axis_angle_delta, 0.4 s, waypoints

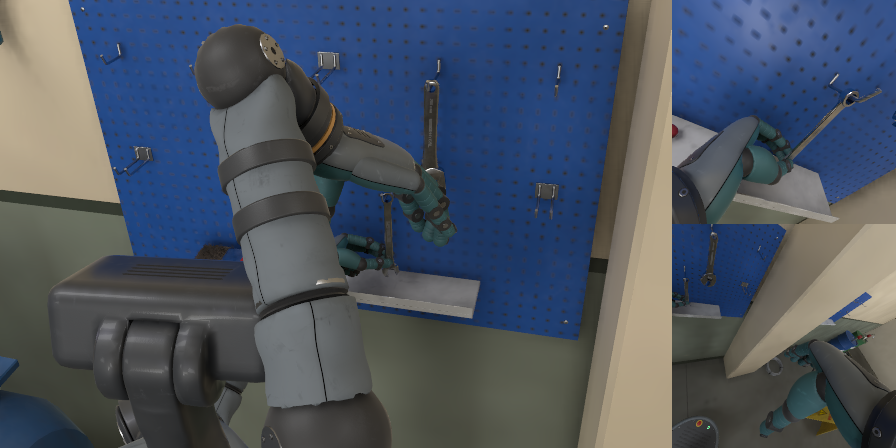R 260 53 453, 0 0 -100, 100 0 0, 96, tips 15 -12 123, 21 106 124, 4 106 125, -13 107 122, -28 104 102. L 528 485 66, 86 -41 -30, -44 -90 -4, 0, tips 14 -40 124, 23 -54 125, 6 -55 125, -10 -43 56, -22 -42 51. Camera -10 -442 842, 36 75 -54, 88 -47 -6

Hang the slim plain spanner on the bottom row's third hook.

right position: 0.0 0.0 0.0; rotation: 0.70 -0.70 0.15 0.1
left position: 0.0 0.0 0.0; rotation: -0.87 -0.49 -0.08 0.1; gripper: 0.5; thumb: 0.0 0.3 0.0; index: 0.0 -0.3 0.0; middle: 0.0 -0.3 0.0; ring: 0.0 0.0 0.0; little: 0.0 0.0 0.0
